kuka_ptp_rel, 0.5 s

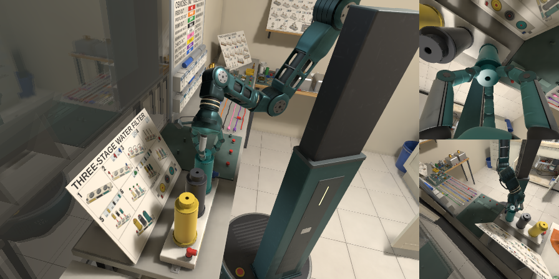R joints -95 22 99 32 -95 136, -20 434 196, 0 -1 -100, 87 -50 0, 33, tips 0 -26 151, 20 12 151, -21 12 152. Torso joints 839. Base. Camera -634 664 697, 77 -30 -56, -31 -95 9

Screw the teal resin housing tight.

PTP_REL {A1 -4.78, A2 -2.99, A3 4.86, A4 -20.34, A5 7.85, A6 28.43}
GRIP(18.6)
SET_thumb({thumb_x 0.0, thumb_y 0.1, thumb_z -1.0})
SET_index({index_x 0.3, index_y 0.6, index_z 0.3})
SET_middle({middle_x -0.8, middle_y 1.0, middle_z 1.4})
